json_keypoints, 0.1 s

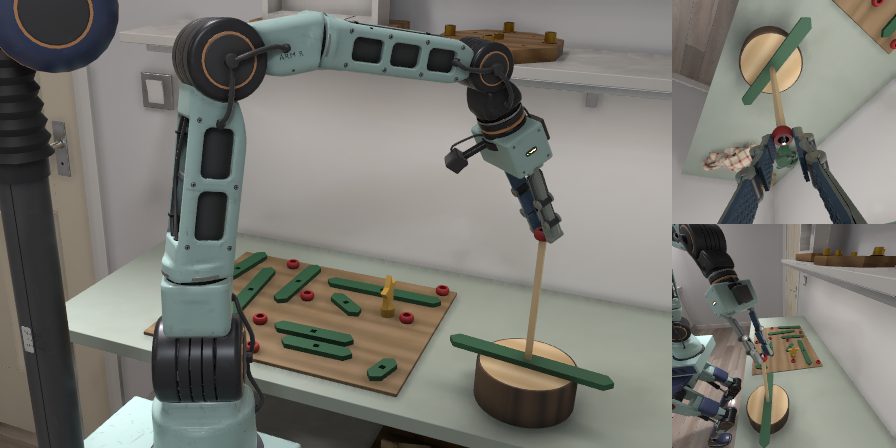R 448 -339 315, 35 -34 -88, 70 71 0, 26. Base. Camera -661 -467 746, 85 36 -38, 39 -92 2
{"arm": {"points": [406.3, -298.4, 419.7, 431.5, -355.6, 314.6, 464.0, -322.4, 314.7]}, "base": [0.0, 0.0, 0.000]}

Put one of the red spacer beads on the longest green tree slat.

{"arm": {"points": [406.2, -298.4, 386.6, 434.5, -352.5, 281.6, 461.0, -325.5, 281.7]}}
